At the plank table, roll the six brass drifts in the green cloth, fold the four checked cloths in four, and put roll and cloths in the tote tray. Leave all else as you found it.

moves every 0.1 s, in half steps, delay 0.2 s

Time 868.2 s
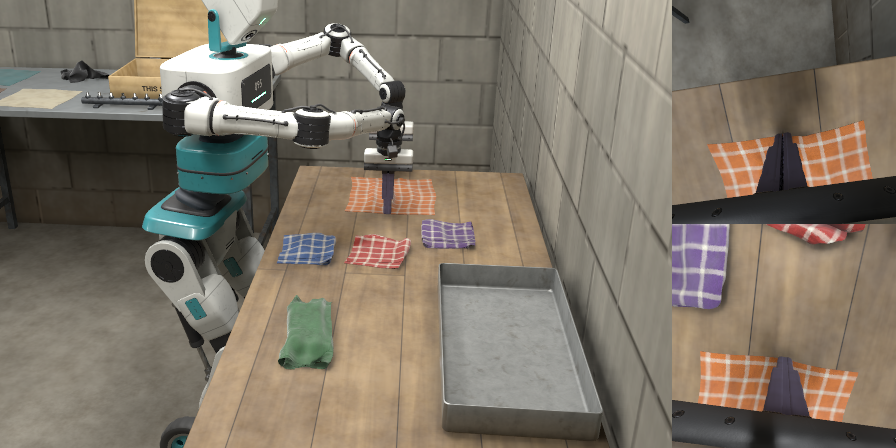C525 R535720754500600501400500509000e486643698 L540720818500600500600500490001e499627875

hold
R500494498 L500494500
R500488500 L500488500
R500484502 L500484500
R500484502 L500484500
R500484500 L500484498
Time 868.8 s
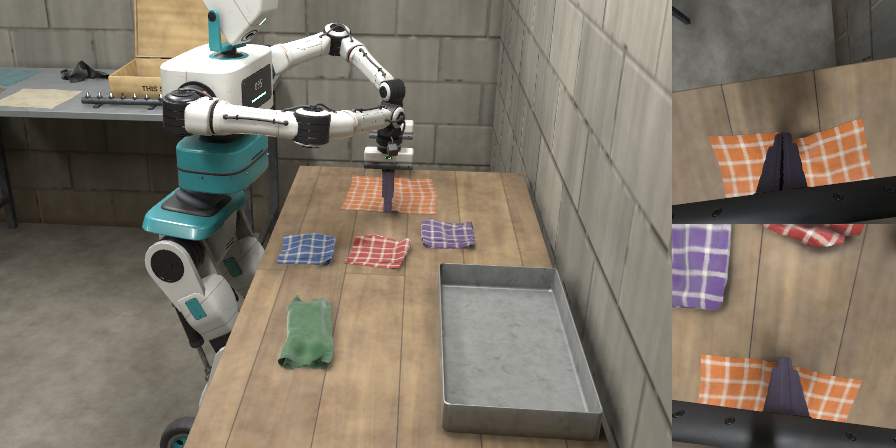C525 R535719754500600500400500509000e486642697 L540719818500600500600500491001e499627876

R500484500 L500484498
R500484500 L500484500
R500486500 L500486500
R500492500 L500492500
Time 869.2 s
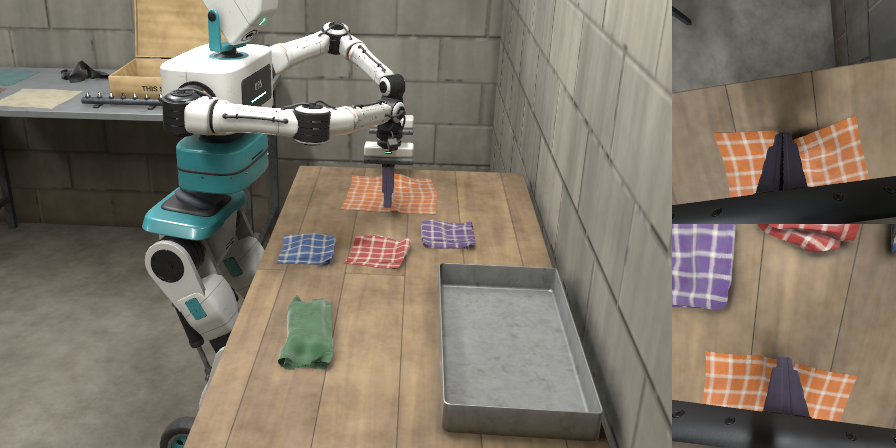C525 R535715754500600500400500509000e486640697 L540715818500600500600500491001e498626876

hold
R500500500 L500500500
hold
R500500500500500500540
R500502502500500500540
R498504504500500500540
R499506506500500500540
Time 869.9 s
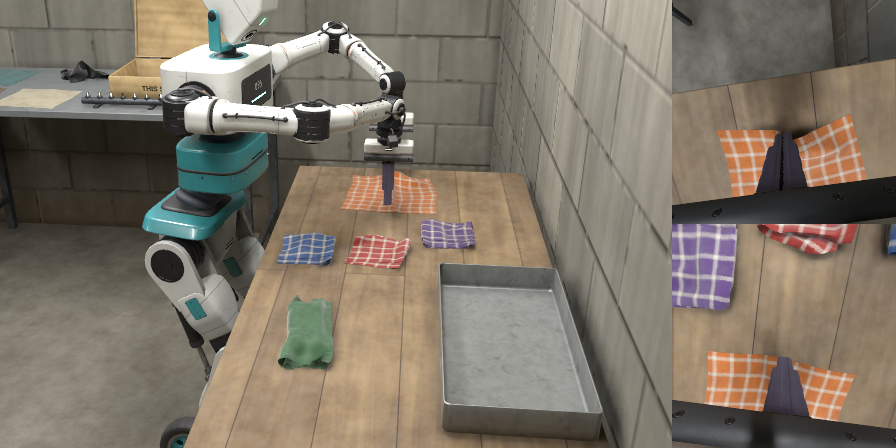C525 R535714754500600500400500509000e486639697 L540714818500600500600500490001e497625877

R499504506500500500538
R499504506
R499504506
R500504504
